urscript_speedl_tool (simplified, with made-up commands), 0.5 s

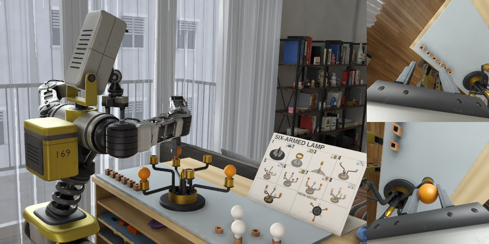R -18 443 1666, 1 100 -3, 27 2 96, 44. L -301 345 1786, 0 100 0, 93 0 -38, 60. Base. Camera 613, 1 18 98, 100 -3 0

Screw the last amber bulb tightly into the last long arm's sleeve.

right: speedl(in_tool([-0.001, 0.001, 0.001, 0.00, -0.01, 2.07]), a=5)
right: rq_move(159)
left: speedl(in_tool([0.000, 0.000, 0.000, 0.00, 0.00, 0.00]), a=5)
left: rq_move(116)
set_base([0.000, 0.000, 0.000])
